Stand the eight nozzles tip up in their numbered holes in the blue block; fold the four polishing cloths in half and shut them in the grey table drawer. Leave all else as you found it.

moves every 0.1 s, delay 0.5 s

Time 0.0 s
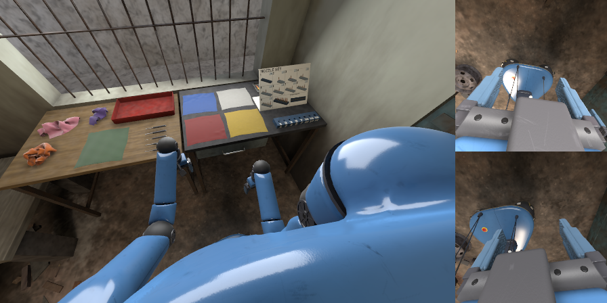C553 R535707338500600500591500541094e542652259 L438676347500600500591500541094e441641270 E475554

hold
R500497502501501500500 L495501496500499500500
R499494504502503500500 L487503489500498500500
R499490507503504500500 L479506481500497500500
R499486510504506501500 L472507476500495500500
R499484512505507501500 L467508472500494500500
R498484513505507500500 L466509471500494500500
R498484512505507500500 L467509472500494500500
R499484512505507501500 L467509472500495500500
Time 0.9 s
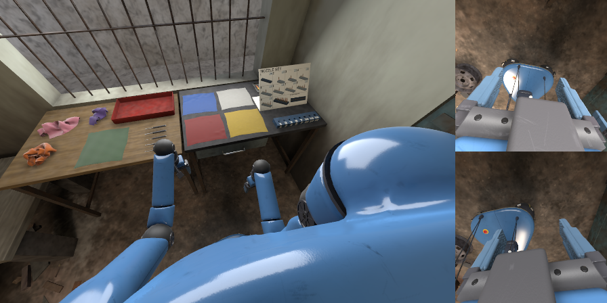C553 R535706340500600502593499538094e541652259 L434677344500600500591500542094e440642268 E475554

R500484512505507501500 L467508472499495501500
R499484512505507500500 L467508472499494501500
R499484512505507500500 L467509472500494500500
R499484512505507500500 L467509472500494500500
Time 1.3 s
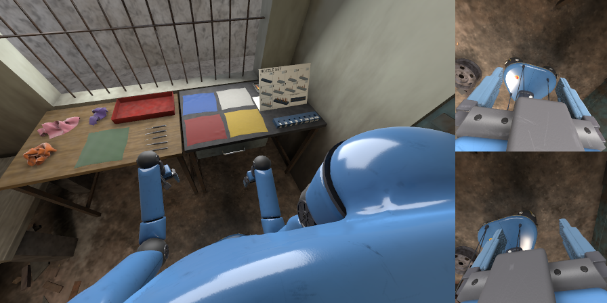C553 R535699345500600509596497528094e542652261 L420681332500600500586499550094e436646258 E475554

R499484512505507501500 L467508473500495501500
R499484512505507501500 L467508472500495501500
R499484512505507500500 L467508472500494500500
R499484512505507500500 L467509472499494500500
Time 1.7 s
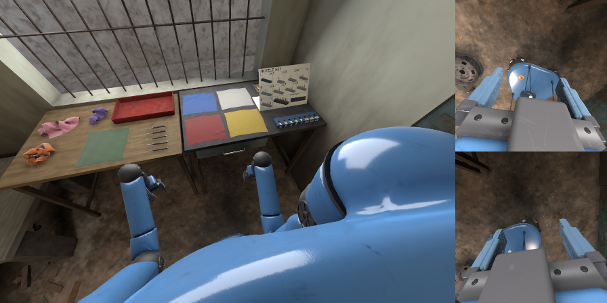C553 R534692350501599517598496517094e541652263 L405685319500600500582500558094e433649249 E475554

R499484512505507501500 L468508472499494501500
R499485512504507501500 L470508471500494501500
R499484512505507500500 L474507468500494500500
R499483512505507500500 L479505464500494500500
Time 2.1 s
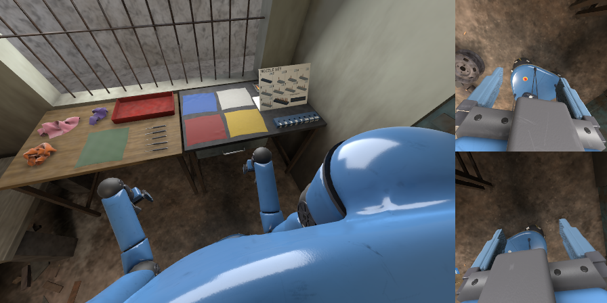C553 R534685356502597524600496506094e541652266 L390689307500600500577499564094e432650243 E475554

R499484512505507500500 L484503461500494501500
R500484512505507500500 L488501458499494501500
R500484511505507501500 L491501457499494500500
R500484512505507501500 L492501457500494500500
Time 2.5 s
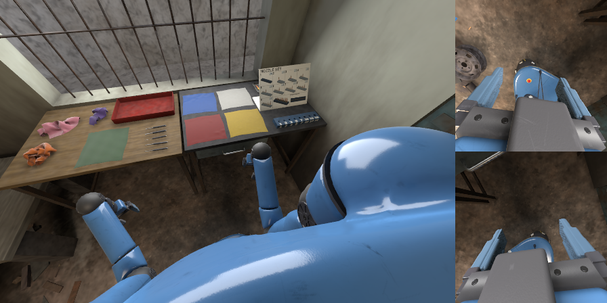C553 R534678361504595530600497496094e541652269 L378692296500600500571500570094e430651239 E475554

R499484512505507500500 L491501457500494500500
R499484512505507500500 L491501457499493500500
R500483512505507501500 L491501457499493501500
R500483511505506501500 L491502457499494501500
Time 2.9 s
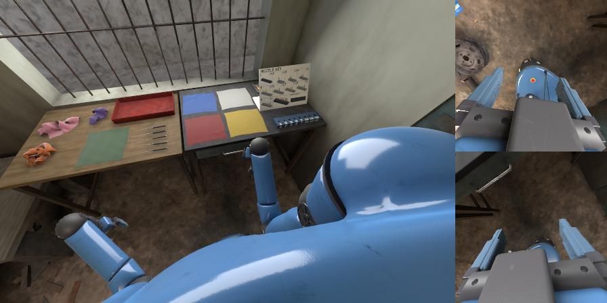C553 R533670367508592537599498484094e540652274 L369694277500600500564500577094e433652233 E475554

R499484512505506500500 L491501457499494500500
R499484512505507500500 L491501457499494500500
R500484512505507500500 L491501457500494500500
R500484511505507501500 L491501457500494500500
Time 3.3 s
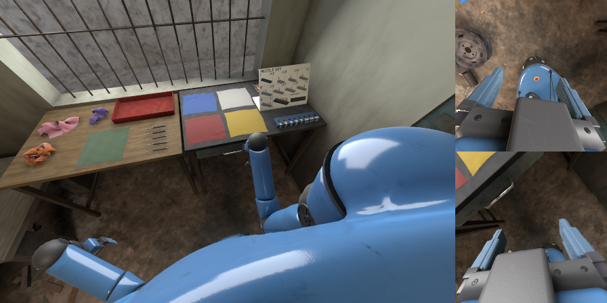C553 R533663372512589543596501473094e539652279 L365694258500600501555499583094e437652228 E475554

R499484511505507501500 L491501456499493500500
R499483511505507500500 L491501456499493500500
R500486510504506500500 L492501464499495500500
R500490507503504500500 L494501475499496500500
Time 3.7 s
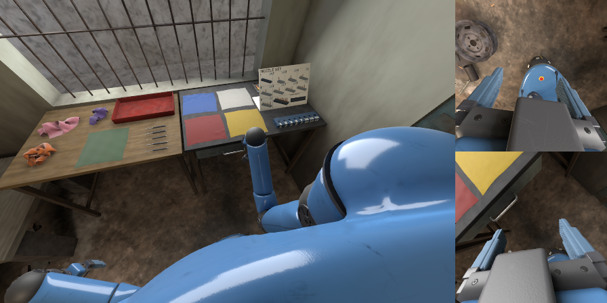C553 R533656377516586549593504463094e538651284 L361695238500600500547500588094e438652226 E475554

R500494504502502500500 L496500486
hold
hold
hold
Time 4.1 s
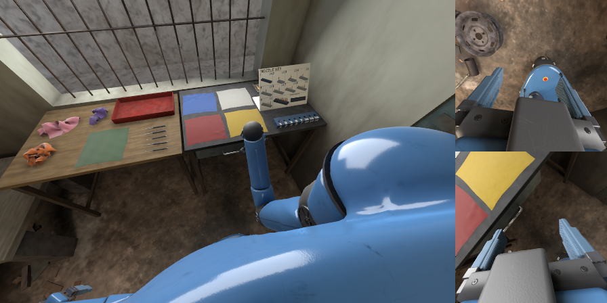C553 R533649382521582553588507454094e536650289 L357695219500600501538499592094e436652225 E475554

hold
hold
R500495500e500495501 L500495500e501495500
R500488500e500487501 L500488500e501488500
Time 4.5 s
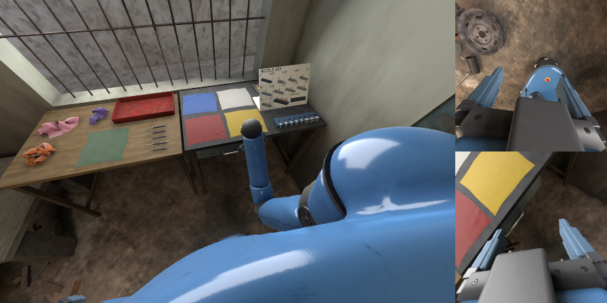C553 R533647384522581554587508452094e535649292 L356696214500600500536500593094e433652224 E475554

R500480500e500481501 L500481499e500482500
R500475499e499479503 L500475499e500480500
R500476499e499479503 L500475500e500480500
R500480500e500480501 L500479500e500480500
R500480501e500480501 L500480500e501480500
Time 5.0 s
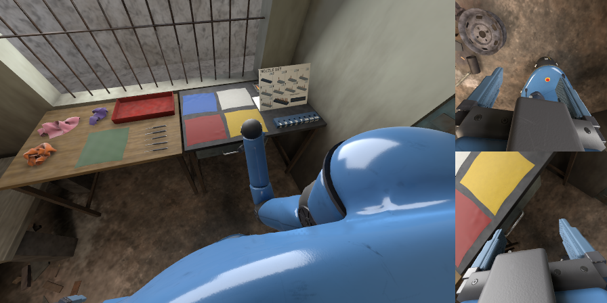C553 R533647384522581554587508452094e535649292 L356695214500600500536500593094e434652224 E475554

R500480500e500480501 L500480500e501480500
R500481500e500480500 L500481500e501480500
R500481500e500480500 L501481500e501480500
R501482500e500480499 L501482500e501480500
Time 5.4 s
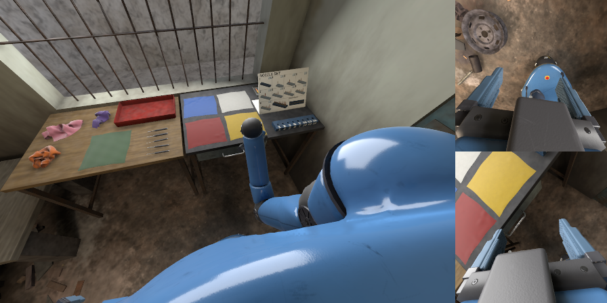C553 R533645384522581554587508452094e535649293 L356694214500600500536500593094e433652224 E475554

R501487499e501482496 L500488500e502481500
R500495499 L500495500
hold
hold
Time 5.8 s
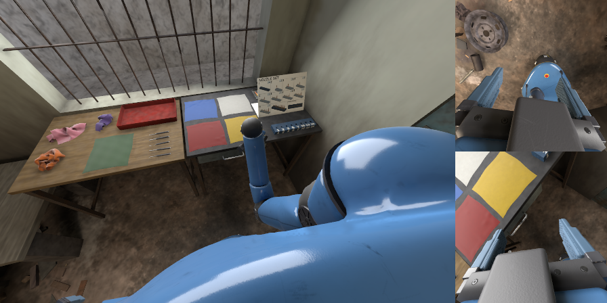C553 R533645384522581554587508452094e535649293 L356694214500600500536500593094e433652224 E475554

hold
hold
hold
B503496500
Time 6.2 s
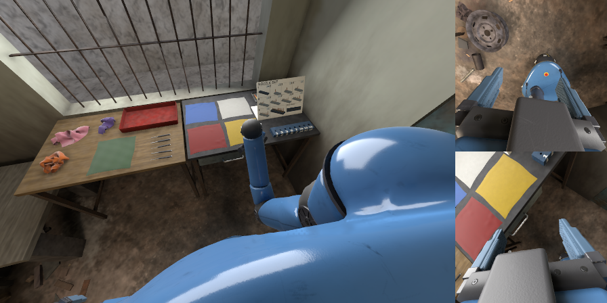C553 R533647384522581554587508452094e535649291 L356696214500600500536500593094e433652224 E475554

B507490500
B512483500
B516477500
B521471500
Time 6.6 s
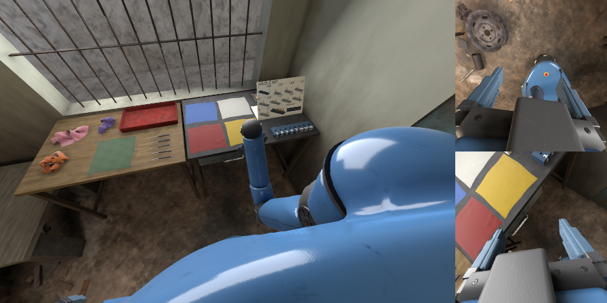C553 R533647384522581554587508452094e535649291 L356696214500600500536500593094e434652224 E475554

B525466500
B528461500
B531457500
B534454500
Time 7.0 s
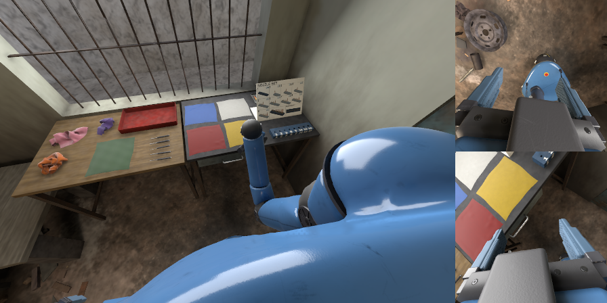C553 R533646384522581555587508452094e537650294 L356696215501600500536500593094e435652227 E475554

B536451500
B537448500
B538446500
B539445500
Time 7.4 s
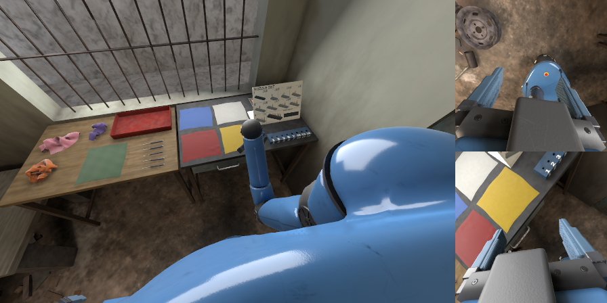C553 R533647384522581554587508452094e535649292 L356696214500600500536500593094e434652225 E475554

B540445500
B539446500
B538448500
B536450500
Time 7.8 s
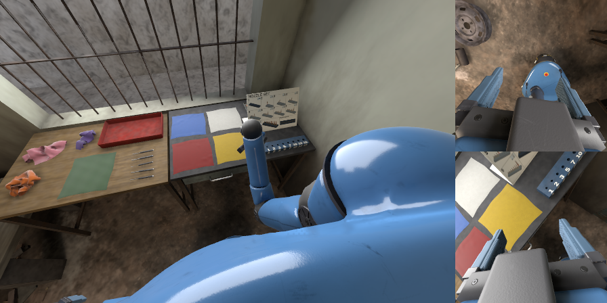C553 R533647384522581554587508452094e535649292 L356696214500600500536500593094e434652225 E475554

B534452500
B531456500
B528460500
B525465500
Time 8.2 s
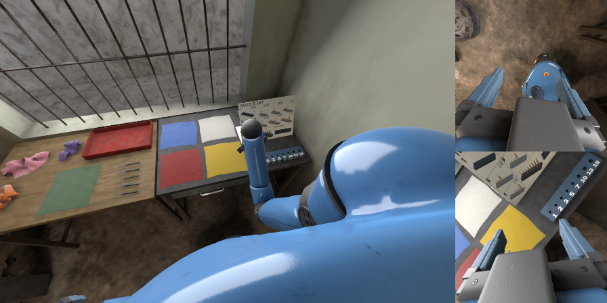C553 R533647383522581554587508452094e535649291 L356695214500600500536500593094e433652224 E475554

B522471500
B517477500
L498501498 B513482500
B508488500
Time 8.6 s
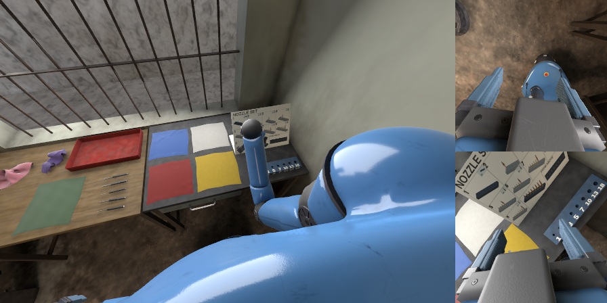C553 R533647383522581554587508452094e535649291 L356695214500600500536500593094e433652224 E475554

B504495500
B503500500
B507501500
B514500500
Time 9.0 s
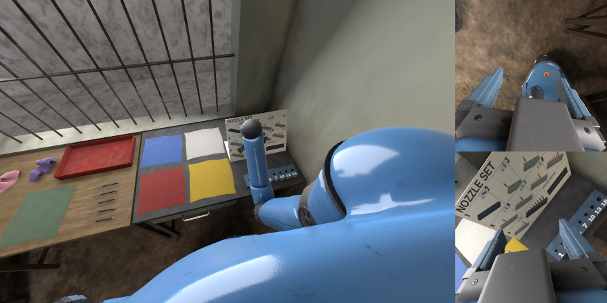C553 R532647383522581554587508452094e534649290 L356695214500600499536500593094e433652223 E476554

B521499500
B527499500
B531500500
B534500500
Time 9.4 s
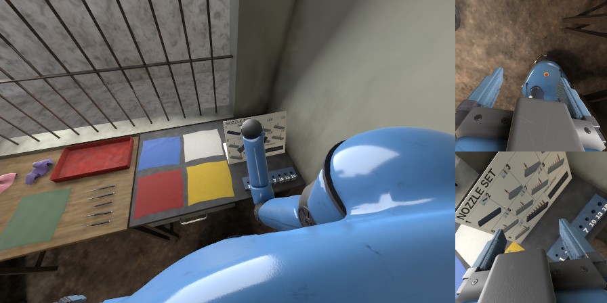C553 R532647383522581554587508452094e534649291 L355695214500600499536500593094e433652224 E475554

B536500500
B536500500
B535500500
B534500500
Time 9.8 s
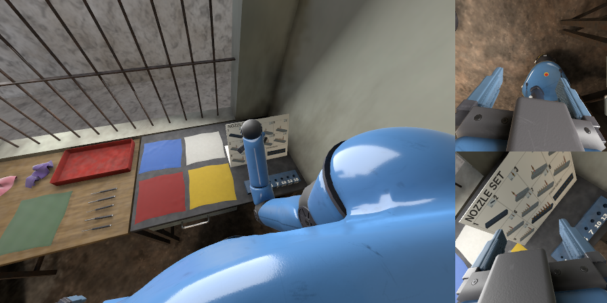C553 R533646384522581554587509452094e535650293 L356696215500600500536500593094e433652225 E475554

B532500500
B528500500
B524500500
B518500500
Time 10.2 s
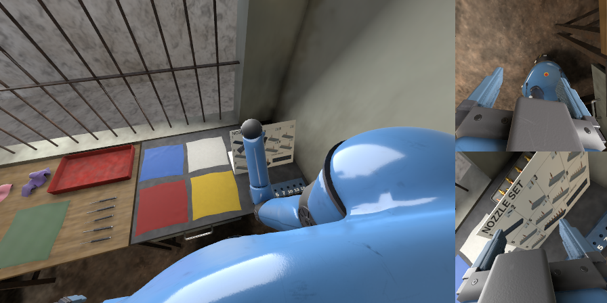C553 R533647384522581554587508452094e535649292 L356696214500600500536500593094e434652224 E475554

B512500500
B505500500
hold
hold
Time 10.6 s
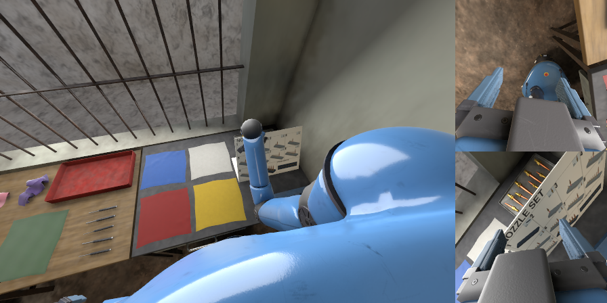C553 R533647383522581554587508452094e535649291 L356695214500600500536500593094e434652223 E475554

R501499499
hold
hold
hold
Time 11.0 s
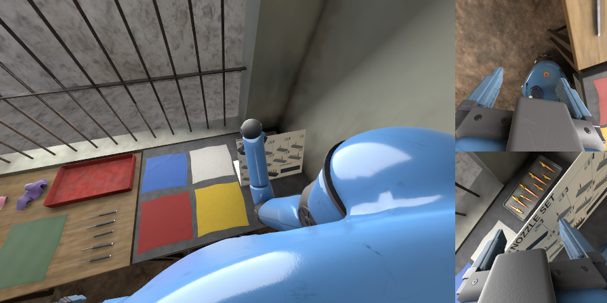C553 R533647383522581554587508452094e536649291 L356696214500600499536500593094e434652224 E475554

hold
hold
hold
B498500500
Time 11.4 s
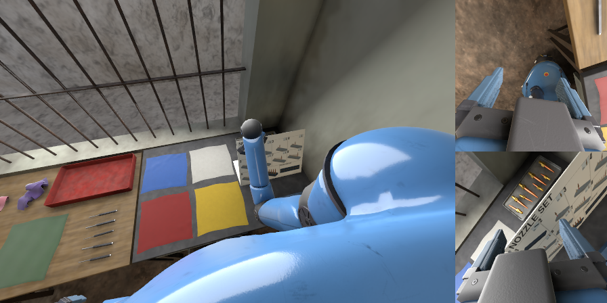C553 R533647384522581554587509452094e535649292 L356695214500600500536500593094e433652225 E475554

B489500500
B476500500
B469500500
B474500500
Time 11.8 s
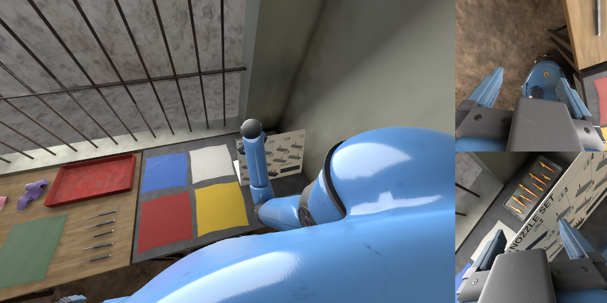C553 R533647384522581554587508452094e535649291 L356696214500600500536500593094e434652224 E475554

hold
hold
hold
hold
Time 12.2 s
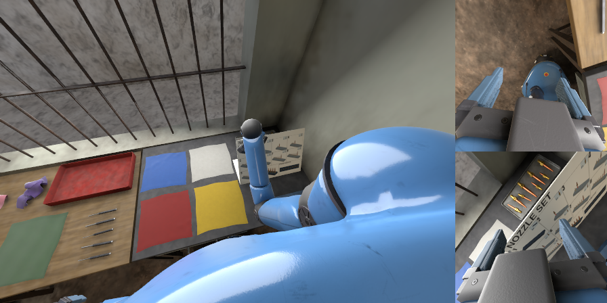C554 R533648383522581554587508452094e536649289 L356696213501600499536501593094e435652222 E475554

hold
hold
hold
hold
